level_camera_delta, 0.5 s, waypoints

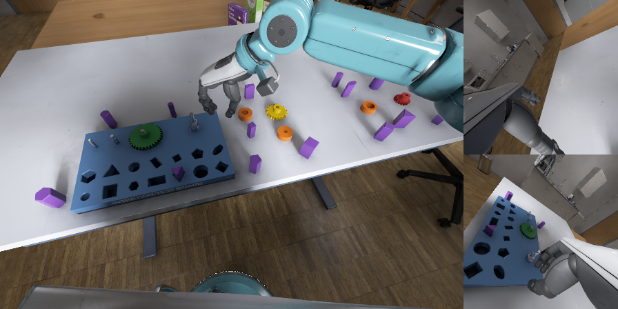R -26 321 336, 0 100 2, -94 -1 33, 25, tips 16 27 124, 21 67 125, 4 67 125. L -503 206 216, 0 100 0, 87 0 -49, 96, tips 15 12 123, 21 -106 124, 4 -106 125. Camera 427, 0 83 55, 100 0 0

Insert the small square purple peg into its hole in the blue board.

R579534507498492499500t500500500i500501500m500500500 L500500500500500500500
